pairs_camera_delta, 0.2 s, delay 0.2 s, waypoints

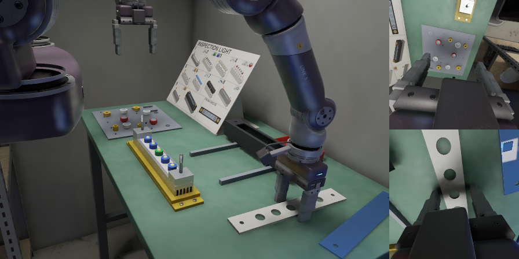R 214 167 655, -5 92 39, 43 37 -82, 64. L -176 -238 888, -5 92 39, -88 15 -45, 94. Base. Camera 405, 5 -92 -39

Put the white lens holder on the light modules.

R: position x=+0 y=+2 z=+1 rotation rx=+0.0 ry=-0.4 rz=-0.3 grip=-57 | L: position x=+0 y=+0 z=+0 rotation rx=+0.0 ry=-0.1 rz=+0.2 | base forward=+0 left=+0 turn_left=+0.0
